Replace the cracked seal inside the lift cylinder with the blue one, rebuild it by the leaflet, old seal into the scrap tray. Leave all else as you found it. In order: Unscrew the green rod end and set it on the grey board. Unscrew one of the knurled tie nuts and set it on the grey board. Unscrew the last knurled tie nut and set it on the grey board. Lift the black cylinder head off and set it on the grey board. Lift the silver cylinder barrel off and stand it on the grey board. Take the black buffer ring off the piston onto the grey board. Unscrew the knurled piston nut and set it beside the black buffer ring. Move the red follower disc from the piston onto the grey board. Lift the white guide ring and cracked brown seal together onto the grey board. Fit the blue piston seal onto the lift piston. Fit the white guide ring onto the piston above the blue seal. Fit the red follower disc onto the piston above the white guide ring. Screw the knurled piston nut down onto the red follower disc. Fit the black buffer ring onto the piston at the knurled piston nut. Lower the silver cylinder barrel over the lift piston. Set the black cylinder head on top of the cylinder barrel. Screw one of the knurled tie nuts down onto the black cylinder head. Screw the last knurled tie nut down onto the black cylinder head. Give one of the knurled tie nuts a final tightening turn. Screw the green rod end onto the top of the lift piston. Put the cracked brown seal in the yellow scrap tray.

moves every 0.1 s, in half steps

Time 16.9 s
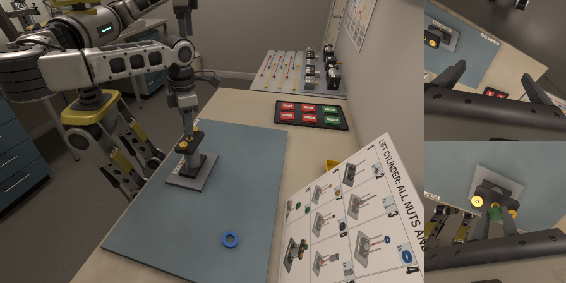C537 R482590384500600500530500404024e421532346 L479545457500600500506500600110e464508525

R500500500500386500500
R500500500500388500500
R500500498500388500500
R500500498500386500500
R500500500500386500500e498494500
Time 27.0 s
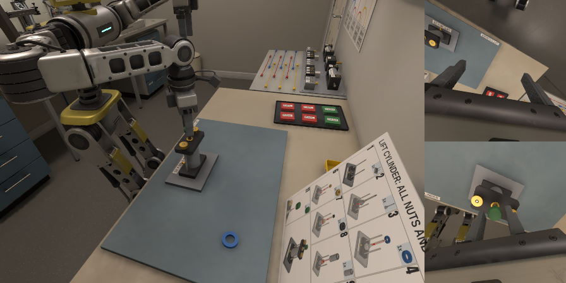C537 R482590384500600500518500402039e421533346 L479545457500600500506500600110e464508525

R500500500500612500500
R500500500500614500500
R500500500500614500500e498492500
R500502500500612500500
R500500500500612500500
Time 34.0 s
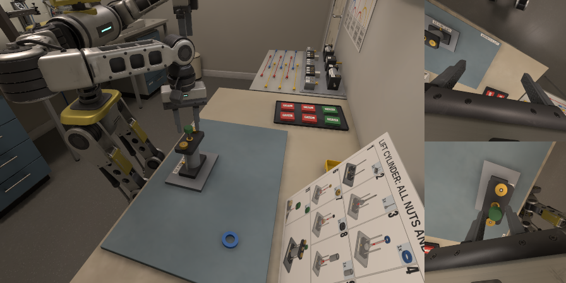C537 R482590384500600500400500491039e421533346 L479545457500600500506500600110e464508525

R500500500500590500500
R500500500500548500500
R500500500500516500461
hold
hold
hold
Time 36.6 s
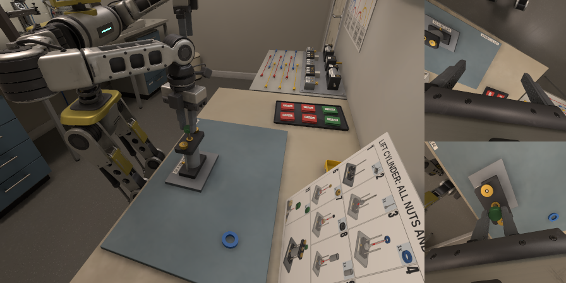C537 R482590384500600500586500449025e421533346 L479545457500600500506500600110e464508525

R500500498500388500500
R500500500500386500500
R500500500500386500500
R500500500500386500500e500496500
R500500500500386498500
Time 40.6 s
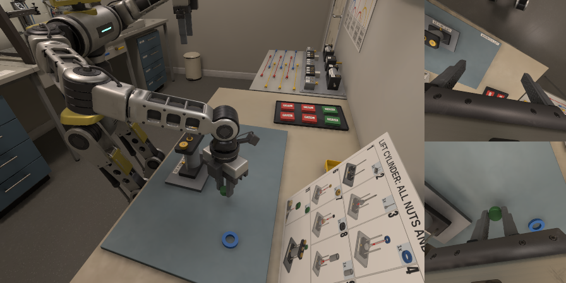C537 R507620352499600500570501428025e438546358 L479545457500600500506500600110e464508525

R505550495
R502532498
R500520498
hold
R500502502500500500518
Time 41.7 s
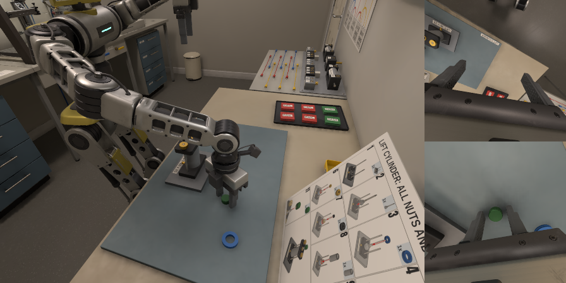C537 R507628351500600500564500423043e440551361 L479545457500600500506500600110e464508525

R500468500e496476491
R497448504500504500500
R494436509500514500500
R490428519500544500500
R484424530500574500497
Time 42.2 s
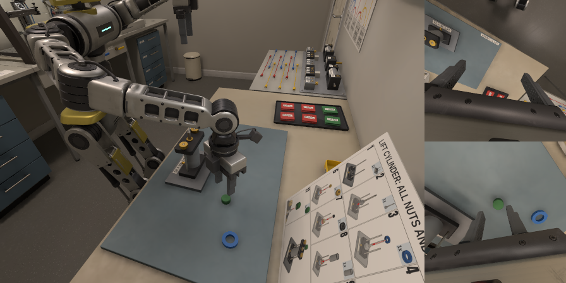C537 R507616353500600500558500418043e436543357 L479545457500600500506500600110e464508525

R481424537500588500500
R479426539500592500500
R479426539502592500500
R479428539502592502500
R478432541500592502500
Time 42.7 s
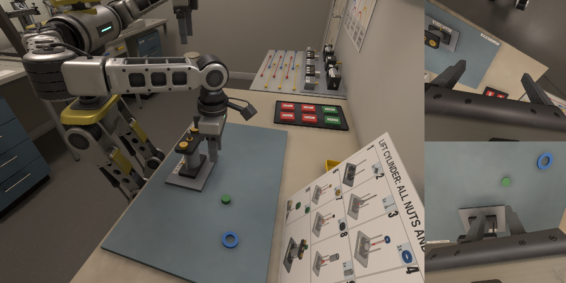C537 R501594364500600500472500404040e430534351 L479545457500600500506500600110e464508525

R477438545500590500500e487472493
R475446548500590500497e491470496
R470454553502592502500
R469464559502592502500
R466474563500592500500
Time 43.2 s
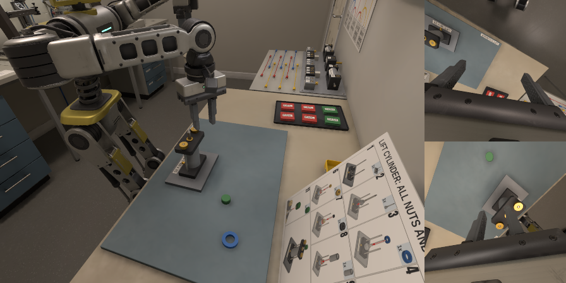C537 R494580378500600500410500456037e427528350 L479545457500600500506500600110e464508525

R465486567500592500500
R465498567502588500500
R472520554502568500500
R479538537500544500500
R488542518500522502500
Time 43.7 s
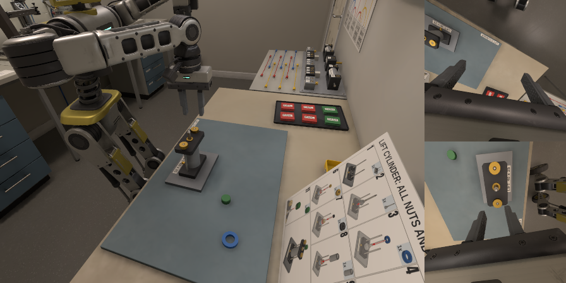C537 R486583392500600500402501522037e427528350 L479545457500600500506500600110e464508525

R497532507
R500518502
hold
hold
hold
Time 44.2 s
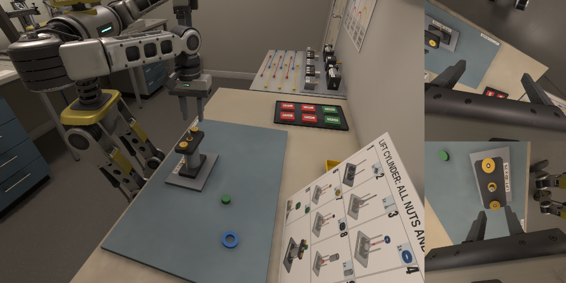C537 R485587394500600500403500525037e428530350 L479545457500600500506500600110e464508525

R500510498500488500500
R500522498500478500500
R500538498500482500500
R502544500e502510500
R500538500e502508500
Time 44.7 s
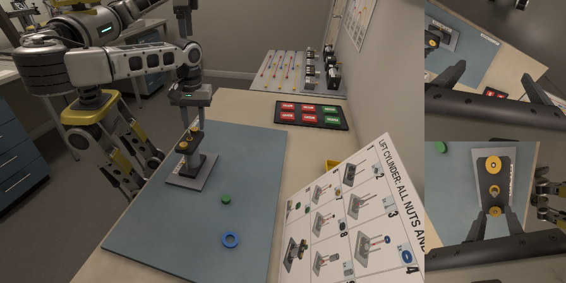C537 R486595393500600500401500514037e428532350 L479545457500600500506500600110e464508525

R500524500e500502500
R500512500e500500500
hold
hold
hold
hold
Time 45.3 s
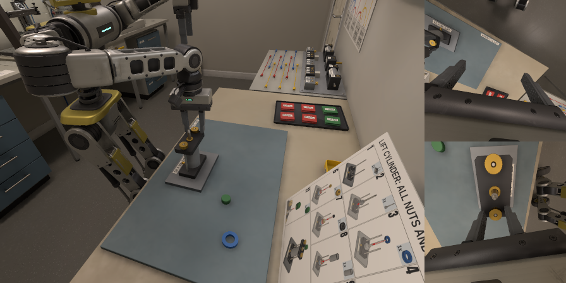C537 R485597393500600500401500514037e428532351 L479545457500600500506500600110e464508525

R500500500500500500463
hold
hold
R500500500
R500500500500492500500
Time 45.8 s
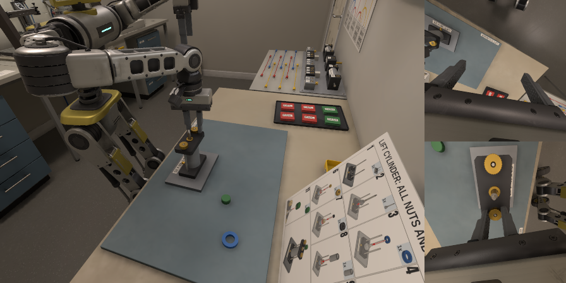C537 R485597393500600500401500514023e428533351 L479545457500600500506500600110e464508525

R500500500500454500500
R500500500500412500500
R500500500502390500500
R500500500502386500500
R500500500500386500500
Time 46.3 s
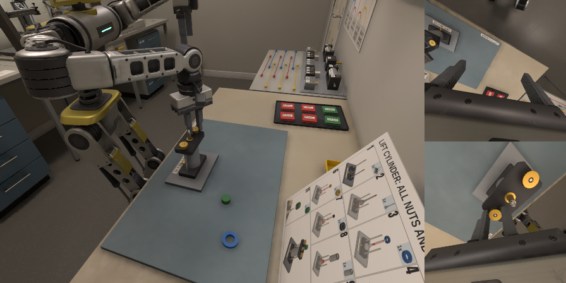C537 R485597393500600500424500435023e428533350 L479545457500600500506500600110e464508525

R500500500500386500500e500498500
R500500500500386500500
R498500500500388500500
R498500500500388500500
R498500500500386500500e498494500
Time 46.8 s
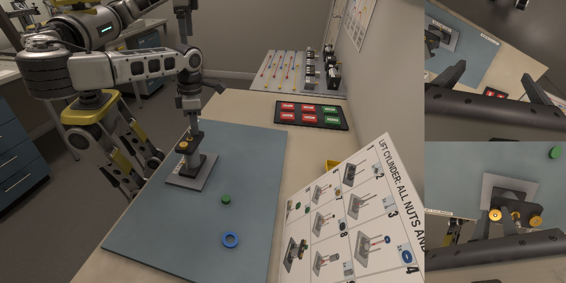C537 R486597393500600500508500400023e428534350 L479545457500600500506500600110e464508525

R498500500500386500500
R498500498500386500500
R498500498500386500500
R498500498500386500500
R498500498500388500500
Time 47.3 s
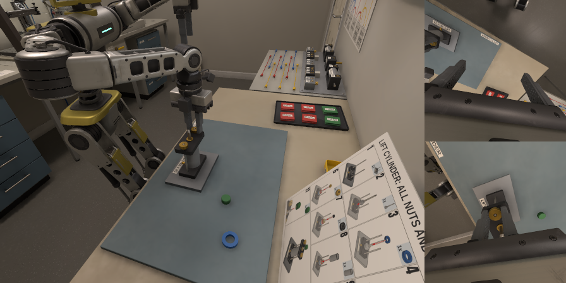C537 R485597394500600500595500467023e428534350 L479545457500600500506500600110e464508525

R500500498500388500500e500494500
R500500498500386500500
R500500498500386500500
R500500498500386500500
R500500498500386500500
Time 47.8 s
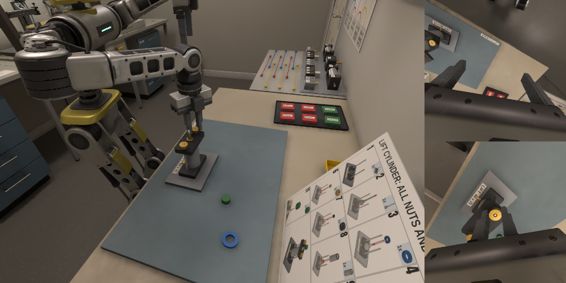C537 R485597394500600500582500557023e428534350 L479545457500600500506500600110e464508525

R500500498500388500500
R500500498500388500500e502494502
R500500498500386500500
R500500498500394500500
R502500498500432500500
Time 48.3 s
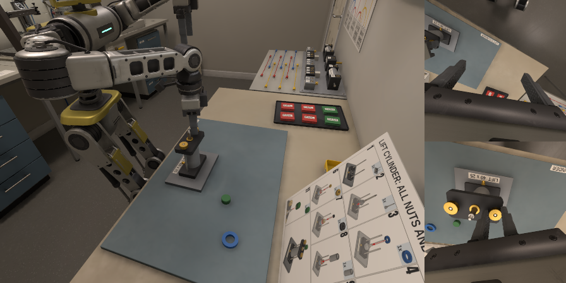C537 R485597393500600500487500599023e428534350 L479545457500600500506500600110e464508525

hold
hold
hold
R502500500500500498512
hold
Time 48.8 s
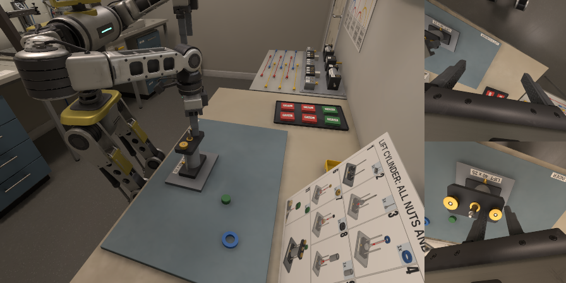C537 R485597393500600500482500598035e428534350 L479545457500600500506500600110e464508525

R500500500
hold
R500500500500526500500
R500500500500570500500
R500500500500602502500
R500500500500612502500e504492503
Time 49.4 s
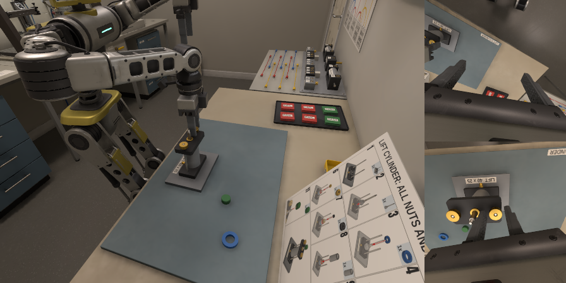C537 R485597393500600500526500597035e428534350 L479545457500600500506500600110e464508525

R500500502500612500500
R500498502500612498500
R500500500500612500500
R500500498500614500500
R500500500500614500500
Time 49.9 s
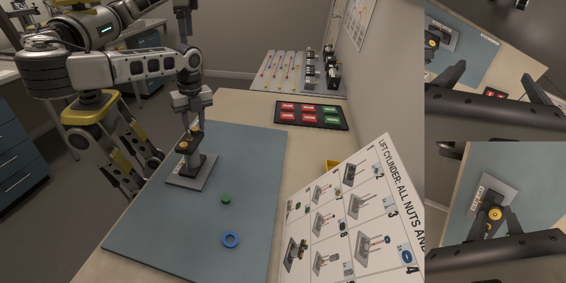C537 R485597393500600500596500527035e428534350 L479545457500600500506500600110e464508525

R500500500500612500500e500498500
R500500500500612500500
R500500500500612500500
R500500500500612500500e500498500
R500500500500614500500
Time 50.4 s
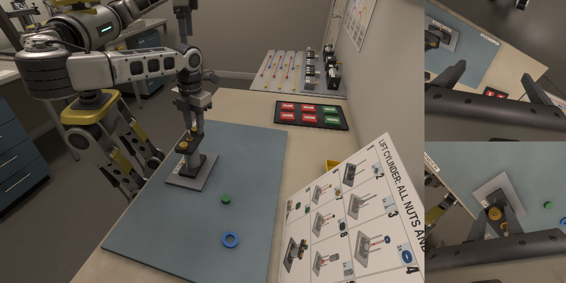C537 R485597393500600500579500438035e428534350 L479545457500600500506500600110e464507525

R500500500500614500500
R500502500500612500500e498494500
R500500500500612500500
R500498500500612500500
R500498500500612500500
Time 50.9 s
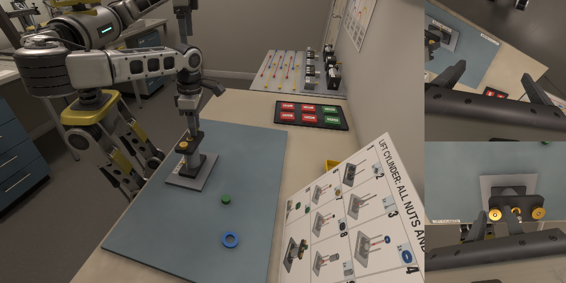C537 R485597393500600500476500403035e428533350 L479545457500600500506500600110e464508525

R500500500500614500500
R500502500500614500500
R500502500500612500500e500498500
R500500500500612500500
R500498500500612500500
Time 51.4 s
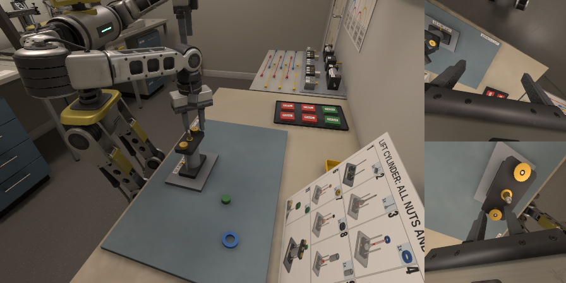C537 R486597393500600500404500471035e428533350 L479545457500600500506500600110e464508525

R500500500500590500500
R500500500500548500500
R500500500500516500465
hold
hold
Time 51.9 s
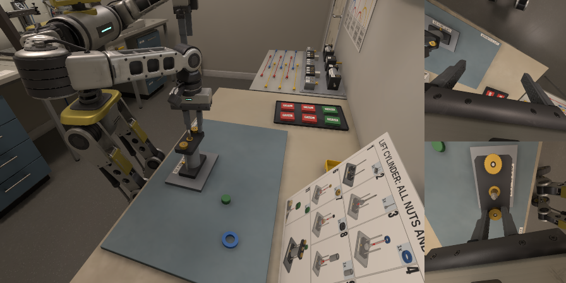C537 R485597393500600500401500514024e428533350 L479545457500600500506500600110e464508525

R500500500500500500500
R500500500500476500500e500494500
R500500500500430500500
R500500500500398500500
R500500500500388500500
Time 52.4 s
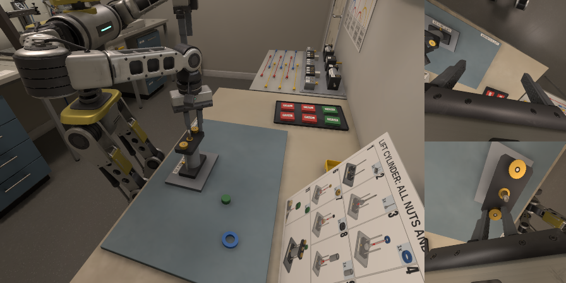C537 R485597393500600500404500471024e428533350 L479545457500600500506500600110e464507525

R500500500500386500500
R500500500500386500500e502494502
R500500500500388500500
R500500500500388500500
R500500500500386500500
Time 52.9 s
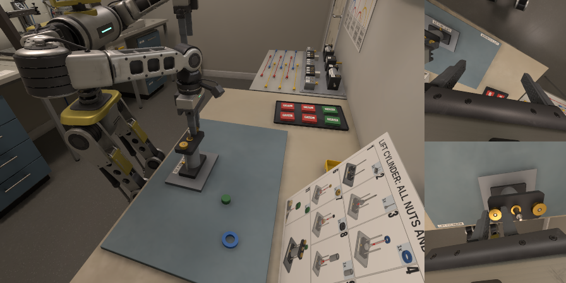C537 R486597393500600500487500401024e428533350 L479545457500600500506500600110e464508525

R500500500500386500500
R500500500500386500500
R500500500500386500500e500498500
R500500500500386500500
R500500498500386500500
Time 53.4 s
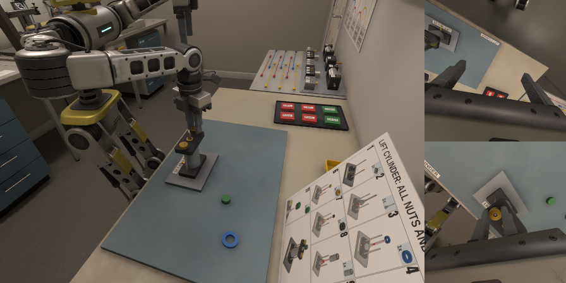C537 R485597393500600500580500440024e428533350 L479545457500600500506500600110e464508525

R500500498500386500500
R500500498500388500500e500498500
R500500498500388500500
R500500498500386500500
R500500498500386500500
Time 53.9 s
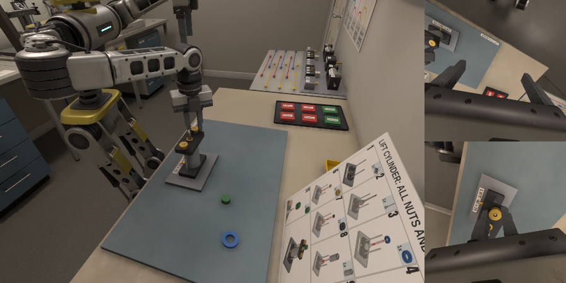C537 R485597393500600500592500539024e428534350 L479545457500600500506500600110e464507525

R500500498500386500500e498496500
R500500498500388500500
R500500498500388500500
R500500498500386500500
R502500498500386500500
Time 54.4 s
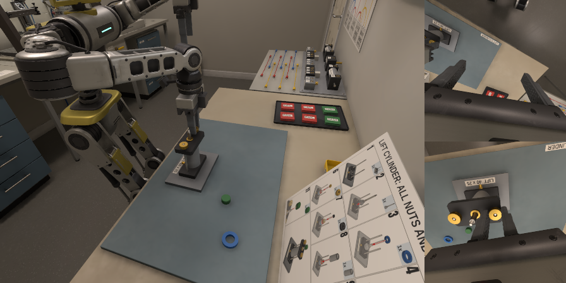C537 R485597393500600500512500599024e428534350 L479545457500600500506500600110e464508525

R502500498500412500500e500498500
R502500500500456500500
hold
hold
hold
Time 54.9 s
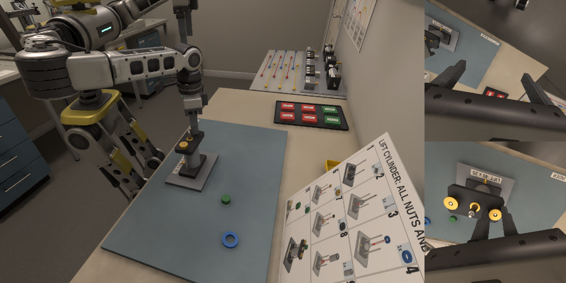C537 R485597393500600500483500598024e428534350 L479545457500600500506500600110e464508525

R502500500500500500512
hold
R500500500
hold
R500500500500526500500
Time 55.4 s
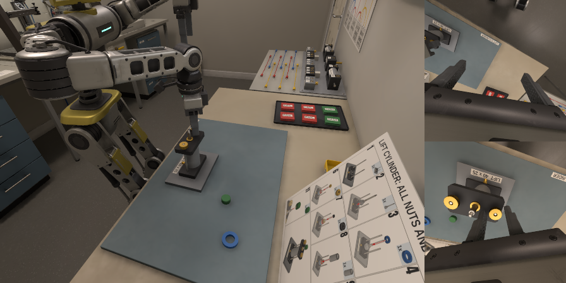C537 R485597393500600500484500599036e428534350 L479545457500600500506500600110e464508525

R500500500500570500500
R500500500500600500500e500498500
R500500500500612500500
R500500500500614500500
R500502500500612500500e498494500
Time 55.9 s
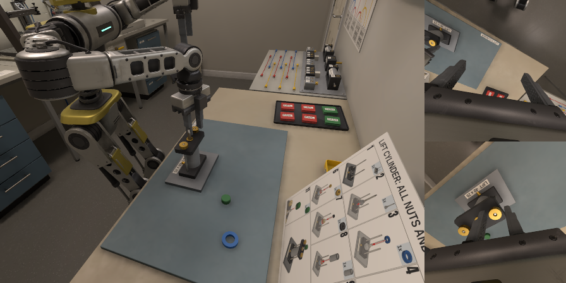C537 R485597393500600500563500578036e428534350 L479545457500600500506500600110e464507525

R500500500500612498500
R500498502500612498500
R500500500500614500500
R500502500500614500500
R500500500500612500500
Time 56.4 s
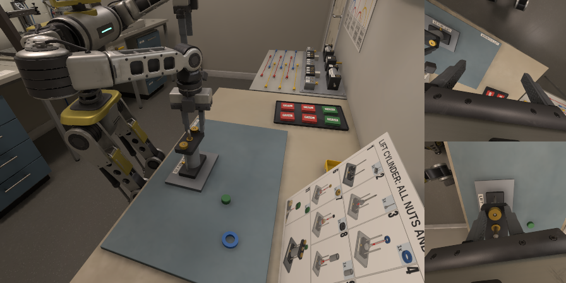C537 R485597393500600500597500475036e428534350 L479545457500600500506500600110e464508525

R500500500500612500500e500496500
R500500500500612500500
R500500500500612500500
R500500500500614500500
R500500500500614500500e500498500
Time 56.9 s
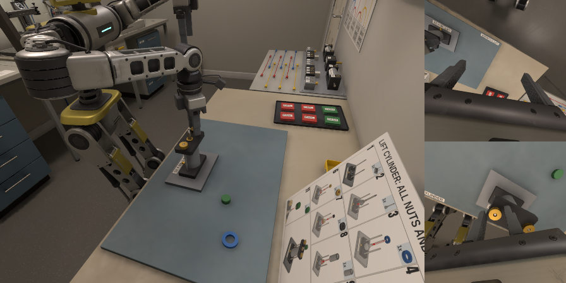C537 R485597393500600500537500407036e428534350 L479545457500600500506500600110e464508525

R500500500500612500500
R500500500500612500500
R500500500500612500500e498494500
R500500500500614500500
R500498500500614500500
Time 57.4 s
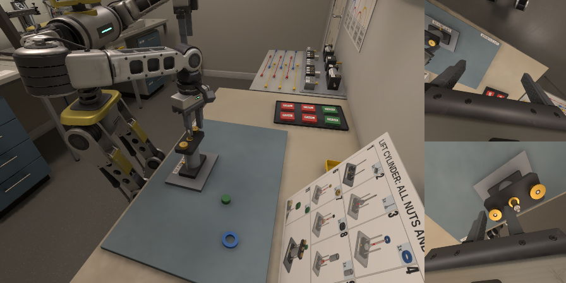C537 R485597393500600501431500428036e428533350 L479545457500600500506500600110e464508525

R500500500500612500500
R500500500500612500500
R500500500500612500500
R500500500500590502500e500494500
R498500500500548502500
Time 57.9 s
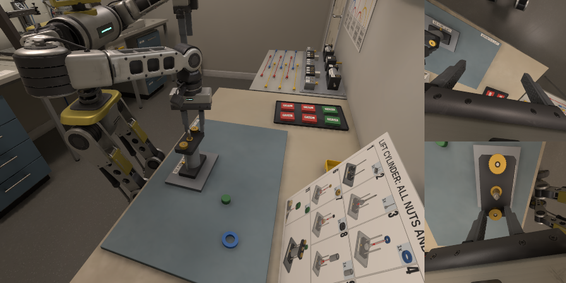C537 R485597393500600500401500511036e428533350 L479545457500600500506500600110e464508525

R500500500500516500464
hold
hold
hold
R500500500500476500500
R500500500500430500500
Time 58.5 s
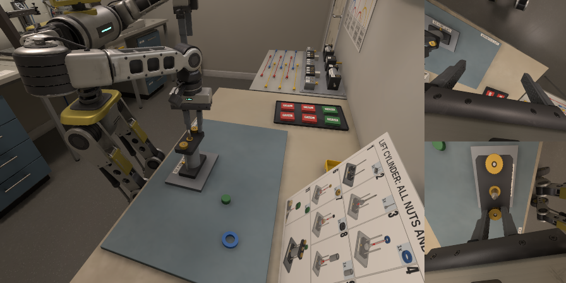C537 R485597393500600500400500508024e428533350 L479545457500600500506500600110e464508525

R500500500500398500500
R500500500500388500500
R500500500500388500500
R500500500500386500500e500498500
R500500500500386500500
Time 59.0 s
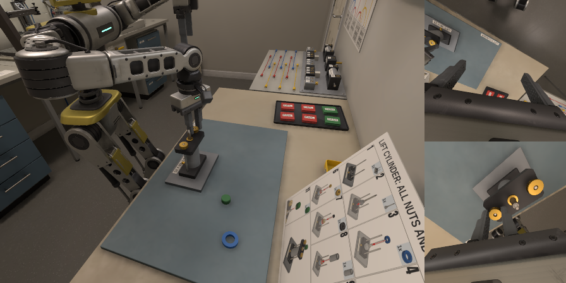C537 R485597393500600500440500420024e428533350 L479545457500600500506500600110e464508525

R500500500500386500500
R500500500500386500500
R500500500500386500500e498494500
R500500500500388500500
R500500500500388500500
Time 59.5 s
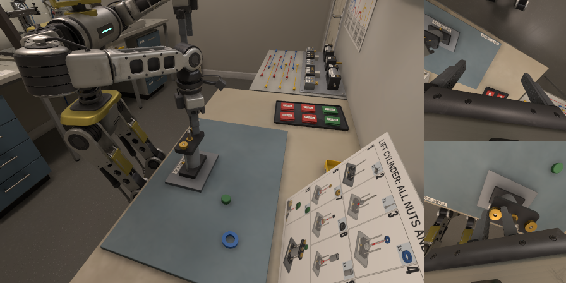C537 R485597393500600500539500408024e428533351 L479545457500600500506500600110e464508525

R500500500500386500500
R500500500500386500500
R500500498500386500500e500496500
R500500498500386500500
R500500498500386500500
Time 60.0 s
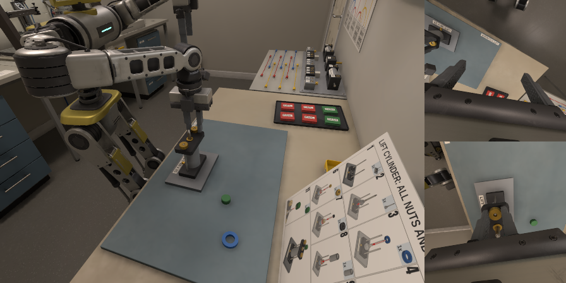C537 R485597393500600500597500477024e428533350 L479545457500600500506500600110e464508525

R500500498500386500500
R500500498500388500500
R500500498500388500500
R500500498500386500500e500498500
R500500498500386500500
